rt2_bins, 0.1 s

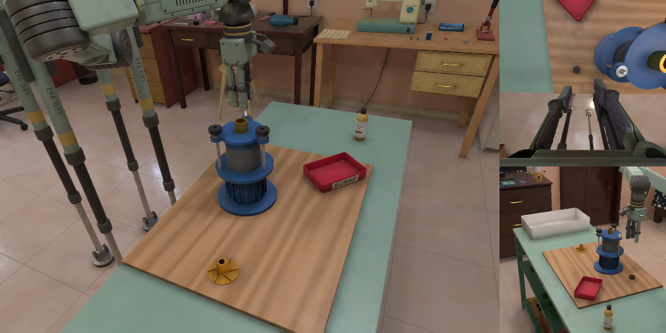R 558 150 226, 1 0 -100, 27 -96 0, 37. Base. Camera 1096 -421 572, -56 59 -58, 76 65 -6

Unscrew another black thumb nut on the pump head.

0 132 117 139 128 129 90 176 128 128 128
